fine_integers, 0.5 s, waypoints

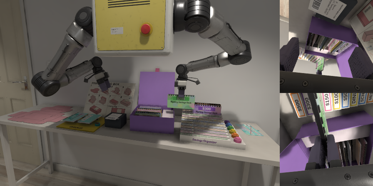R 434 -191 1020, 0 1 -100, -100 -2 0, 8. L 290 291 1073, 9 -38 -92, 97 24 0, 94. Base. Camera -679 -203 1253, 95 26 -20, 26 -96 0
43379,-19072,102008,-22432,21935,61,804,29009,29115,107328,17320,22084,-3533,9361,0,0,0

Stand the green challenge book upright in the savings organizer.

44656,-34003,101886,-22049,22347,24,4,29002,29113,107329,17327,22094,-3524,9361,-2,12,-1
